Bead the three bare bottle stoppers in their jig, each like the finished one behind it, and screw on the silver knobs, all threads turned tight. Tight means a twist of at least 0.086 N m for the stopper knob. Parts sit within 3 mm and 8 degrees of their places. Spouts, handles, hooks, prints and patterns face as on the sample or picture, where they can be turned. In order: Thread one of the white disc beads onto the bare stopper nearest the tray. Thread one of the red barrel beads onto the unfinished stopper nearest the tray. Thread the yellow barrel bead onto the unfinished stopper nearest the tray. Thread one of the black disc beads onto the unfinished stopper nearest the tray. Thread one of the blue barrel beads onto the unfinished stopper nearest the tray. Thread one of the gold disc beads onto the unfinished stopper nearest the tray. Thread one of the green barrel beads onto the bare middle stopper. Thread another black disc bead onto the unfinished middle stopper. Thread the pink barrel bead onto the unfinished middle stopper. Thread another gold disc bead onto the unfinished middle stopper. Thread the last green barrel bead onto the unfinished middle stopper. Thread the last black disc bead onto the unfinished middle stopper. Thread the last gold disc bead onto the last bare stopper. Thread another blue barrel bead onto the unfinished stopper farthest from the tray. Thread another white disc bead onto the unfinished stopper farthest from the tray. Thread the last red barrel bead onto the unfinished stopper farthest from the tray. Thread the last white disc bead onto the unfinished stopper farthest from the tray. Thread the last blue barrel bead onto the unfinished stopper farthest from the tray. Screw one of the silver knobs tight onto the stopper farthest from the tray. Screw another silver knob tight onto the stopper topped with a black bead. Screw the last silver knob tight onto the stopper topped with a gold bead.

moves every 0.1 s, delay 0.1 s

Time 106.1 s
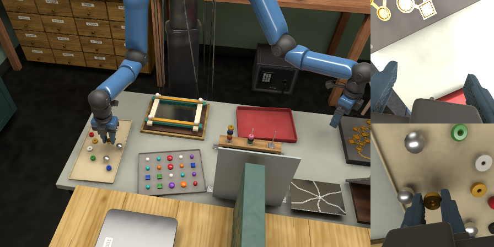C547 R425758466499600500401500517025e449709545 L657738475500600500428500430094e602690536

R549477500
R551480499
R551482499498500499500
R552483499496500499500
R553485500496499498500
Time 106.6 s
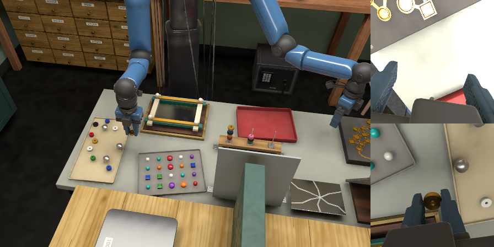C547 R451745465499600498401499517025e454710545 L657738475500600500428500430094e602690536

R553487499495499498500
R553488499495500497500
R554489499496500497500
R554490498498500497500
R554490498498500497500
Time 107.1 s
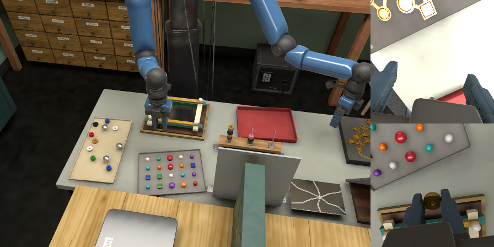C547 R480738464502600490401504517025e459709544 L657738475500600500428500430094e602690536

R554491499499500497500
R554492499
R554492499501500498500
R555493499502500499500
R555494499503500500500
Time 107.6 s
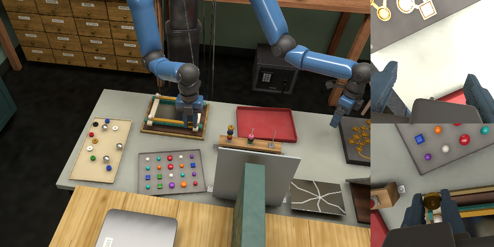C547 R510732462505599490402507517025e469706535 L657738475500600500428500430094e602690536

R554495499504499501500
R554496499505500502500
R554497499506500504500
R554498499504500503500
R553500499502500501500
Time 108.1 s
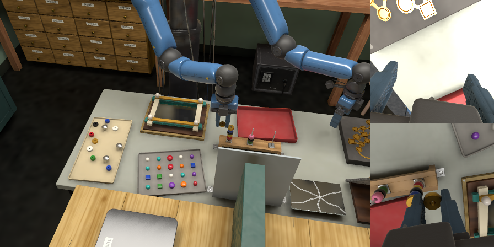C547 R540730461501600498401501517025e488695522 L657738475500600500428500430094e602690536

R549502500
R543504500
R531504500
R518503501
R506503501
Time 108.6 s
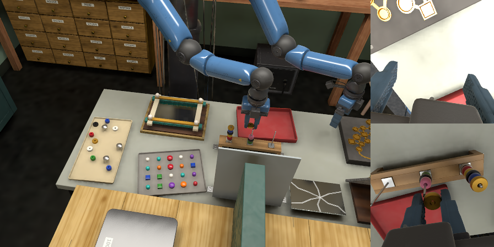C547 R565731460499600501401499517025e505681516 L657738475500600500428500430094e602690536

R500501501
R498500502
hold
R499501502
R499503502
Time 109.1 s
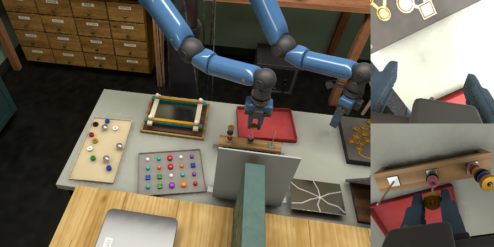C547 R567732460500600500401500517025e506680516 L657738475500600500428500430094e602690536

R498504502
R498506502
R498506501
R499509502
R499512502
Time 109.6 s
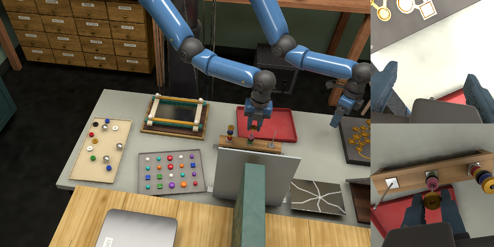C547 R567734460500600500401500517025e506680516 L657738475500600500428500430094e602690536

R499517503
R498519502
R498516502
R498510502499500500510
R499504503500500500506
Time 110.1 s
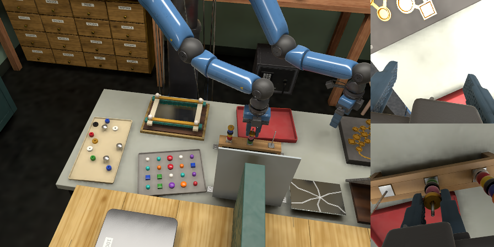C547 R567743460500600500401500517025e506680516 L657738475500600500428500430094e602690536

hold
hold
hold
hold
hold
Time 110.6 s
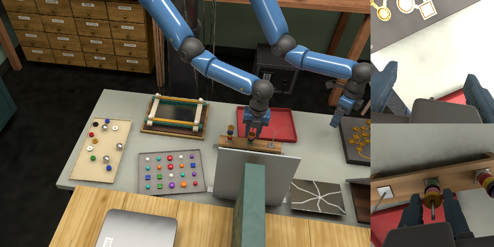C547 R567744460500600501401500517031e506680516 L657738475500600500428500430094e602690536

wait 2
R496495497
R494490491
R486484482
R476480476
R464481475
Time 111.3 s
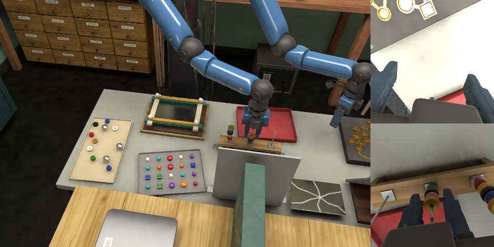C547 R565740455500600501401500517031e505679513 L657738475500600500428500430094e602690536

R454485479
R448490485
R446494491
R445498495
R445500497
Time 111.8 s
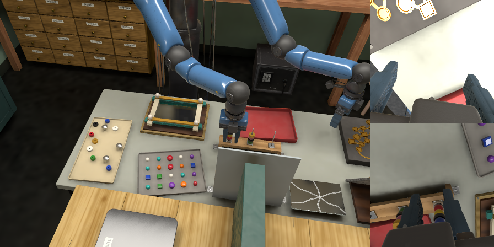C547 R540733444500600500401500517031e492686511 L657738475500600500428500430094e602690536

R445502499
R445504500
R445505502
R446506503
R446507503499500500500
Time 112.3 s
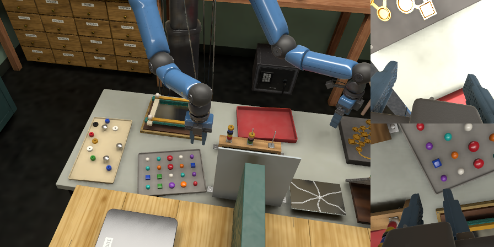C547 R510734443500600500401500517031e476696516 L657738475500600500428500430094e602690536

R445508504498500500500
R446509505
R446510505500500501500
R446511505501500501500
R446511505
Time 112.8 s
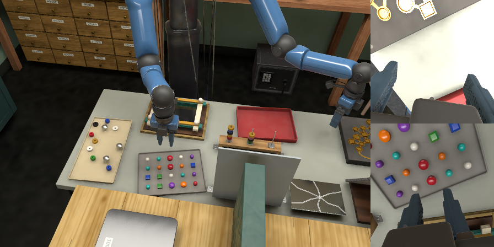C547 R480738445501600499401501517031e463703523 L657738475500600500428500430094e602690536

R447512505
R447513506
R447513506
R447514505
R447515505
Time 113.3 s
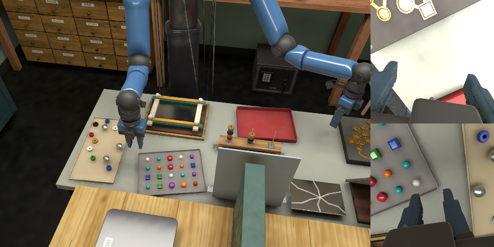C547 R451744447501600500401501517031e453705528 L657738475500600500428500430094e602690536

R447516505
R448517504
R449517503
R452517502
R458517502
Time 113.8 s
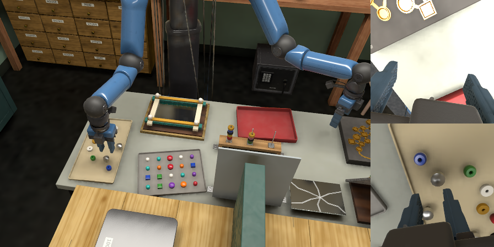C547 R422753449501600500401501517031e445704528 L657738475500600500428500430094e602690536

R470513501
R482508500
R492504501
hold
hold
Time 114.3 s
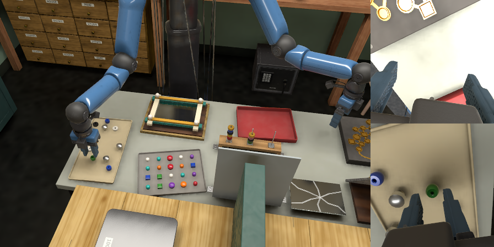C547 R408759449500600500401500517031e439703526 L657738475500600500428500430094e602690536

hold
hold
hold
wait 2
R501504502
R501510502
